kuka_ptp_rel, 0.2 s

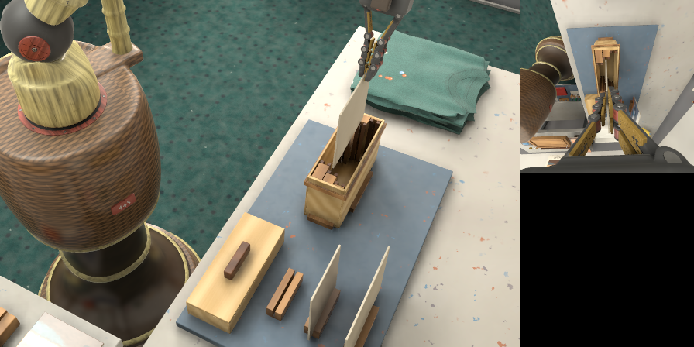R joints -55 36 -1 85 -18 72 132, 454 463 318, 13 -33 -93, 94 35 1, 3. Torso joints 244. Camera 995 -317 1116, -47 43 -77, 67 74 0

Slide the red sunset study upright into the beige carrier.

PTP_REL {A1 0.03, A2 0.54, A3 0.43, A4 -0.04, A5 -0.01, A6 -0.64, A7 0.16}
GRIP(0.0)
